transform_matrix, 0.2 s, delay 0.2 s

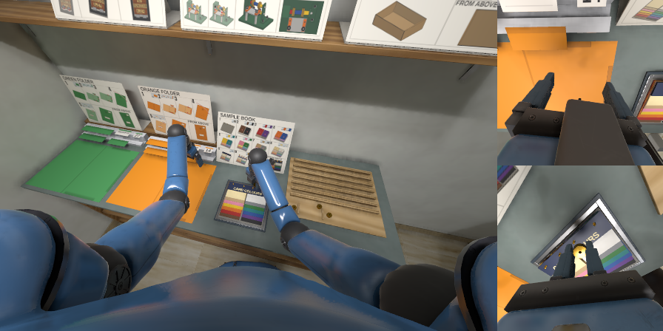R 520 -9 88, -1 0 -100, -68 -74 1, 24. L 635 339 111, 8 -1 -100, -36 -93 -2, 94. Base. Camera 104 4 832, 58 3 -81, 6 -100 0
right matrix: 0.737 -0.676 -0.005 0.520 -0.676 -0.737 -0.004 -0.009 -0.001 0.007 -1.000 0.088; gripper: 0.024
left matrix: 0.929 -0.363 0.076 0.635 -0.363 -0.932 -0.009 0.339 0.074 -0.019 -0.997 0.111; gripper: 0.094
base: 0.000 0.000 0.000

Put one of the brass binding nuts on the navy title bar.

right matrix: 0.999 0.034 -0.008 0.538 0.034 -0.999 0.002 0.073 -0.008 -0.003 -1.000 0.087; gripper: 0.012
left matrix: 0.929 -0.363 0.077 0.635 -0.363 -0.932 -0.010 0.339 0.075 -0.019 -0.997 0.112
